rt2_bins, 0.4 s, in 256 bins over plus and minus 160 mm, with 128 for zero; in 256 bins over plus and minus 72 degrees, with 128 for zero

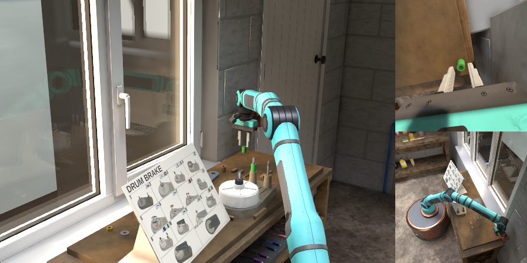R 734 -721 773, 0 0 -100, 100 0 0, 32. Base. Camera -388 1252 1564, 55 -78 -31, -82 -58 1

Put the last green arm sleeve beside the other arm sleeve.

0 129 128 121 128 128 128 182 128 128 128
